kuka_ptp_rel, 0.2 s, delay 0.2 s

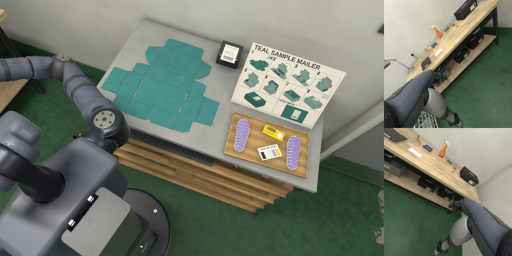R joints 82 22 -62 94 49 -98 58, 607 -65 1053, 0 0 -100, 100 0 0, 96, tips 15 -12 123, 21 106 124, 4 106 125, -13 107 122, -28 104 102. L joints 41 66 -12 124 66 -96 36, 472 346 1047, 0 0 -100, -100 0 0, 96, tips 15 12 123, 21 -106 124, 4 -106 125, -12 -107 122, -28 -104 102. Torso joints 653. Base. Camera -270 -18 1856, 16 -44 -88, -86 -51 10

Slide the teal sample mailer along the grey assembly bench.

R: PTP_REL {A1 0.02, A2 -0.01, A3 0.00, A4 0.06, A5 0.00, A6 -0.06, A7 0.05}
L: PTP_REL {A1 -0.11, A2 0.09, A3 0.11, A4 0.05, A5 0.07, A6 0.06, A7 0.01}
SET_base({forward 0.0, left 0.0, turn_left -5.80})
